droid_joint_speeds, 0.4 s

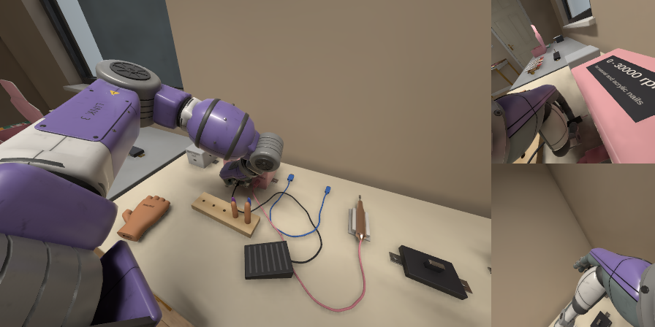R joints 128 68 -35 139 -102 88 -52, 434 -163 410, 53 73 -43, 81 -59 0, 96, tips 15 -12 123, 21 106 124, 4 106 125, -13 107 122. L joints 146 56 -130 116 -106 100 -8, 462 356 20, 19 7 -98, 34 -94 -1, 0, tips 19 -35 106, 19 -55 108, 7 -45 63, -10 -44 55. Torso joints 307. Base. Head 43 36. Camera 182 60 404, 59 55 -58, 68 -73 0

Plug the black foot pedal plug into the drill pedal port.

[0.00, 0.00, 0.00, 0.00, 0.00, 0.00, 0.00, 0.00, 0.000, 0.000, 0.000, 0.000, 0.000, 0.000, 0.000, 0.000, 0.000, 0.000, 0.000, 0.000, 0.03, 0.07, -0.03, 0.15, -0.22, -0.05, -0.02, 1.00, 0.000, 0.000, 0.000, 0.000, 0.000, 0.000, 0.000, 0.000, 0.000, 0.000, 0.000, 0.000, 0.000, 0.000, 0.000, 0.000, 0.00, 0.00]
